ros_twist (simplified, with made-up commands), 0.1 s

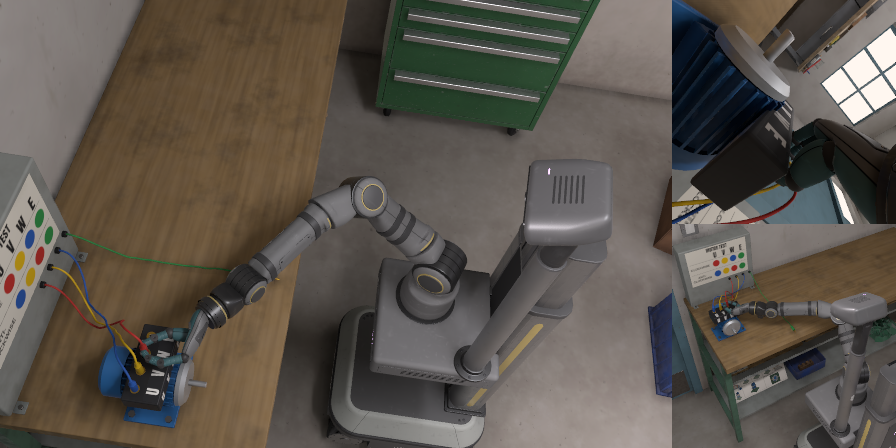R 614 349 162, 96 29 3, -29 96 3, 8, tips 11 28 104, 20 48 105, 5 49 105. Base. Camera 318 751 1285, -1 -55 -84, -99 -12 9

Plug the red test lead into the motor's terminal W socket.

twist: {linear: {x: 0.000, y: 0.000, z: 0.022}, angular: {x: 0.00, y: 0.00, z: 0.00}}
gripper: {position: 0.000}
thumb: {thumb_x: -0.012, thumb_y: -0.073, thumb_z: 0.026}
index: {index_x: 0.007, index_y: 0.035, index_z: 0.015}
middle: {middle_x: 0.009, middle_y: 0.040, middle_z: 0.019}
cmd_vel: {linear: {x: 0.000, y: 0.000}, angular: {z: 0.00}}
